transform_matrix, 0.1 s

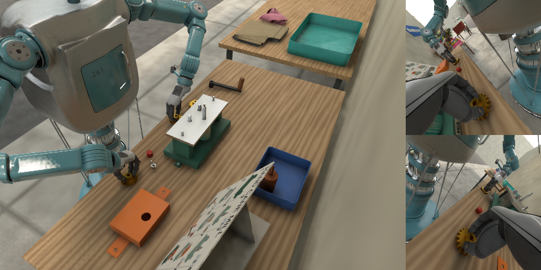R 348 -202 27, 0 0 -100, 0 100 0, 20, tips 16 30 123, 21 65 124, 4 64 125. L 314 148 27, 0 0 -100, -2 100 0, 21, tips 16 -30 124, 21 -64 125, 4 -67 125. Base. Camera 861 -609 797, -35 63 -69, 87 49 1
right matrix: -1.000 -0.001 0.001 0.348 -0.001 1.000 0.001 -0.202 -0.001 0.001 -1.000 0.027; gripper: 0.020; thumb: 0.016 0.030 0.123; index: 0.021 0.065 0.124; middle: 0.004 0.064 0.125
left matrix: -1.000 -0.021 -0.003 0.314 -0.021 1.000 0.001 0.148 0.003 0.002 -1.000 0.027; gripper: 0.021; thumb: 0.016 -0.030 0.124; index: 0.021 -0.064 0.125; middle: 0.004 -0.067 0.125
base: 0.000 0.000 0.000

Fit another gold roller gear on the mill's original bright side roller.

right matrix: -1.000 0.000 0.001 0.348 0.000 1.000 0.001 -0.202 -0.001 0.001 -1.000 0.027; gripper: 0.004; thumb: 0.017 0.046 0.118; index: 0.021 0.055 0.122; middle: 0.004 0.059 0.123
left matrix: -1.000 -0.021 -0.002 0.314 -0.021 1.000 0.002 0.148 0.002 0.002 -1.000 0.027; gripper: 0.003; thumb: 0.017 -0.050 0.117; index: 0.020 -0.051 0.121; middle: 0.004 -0.059 0.123
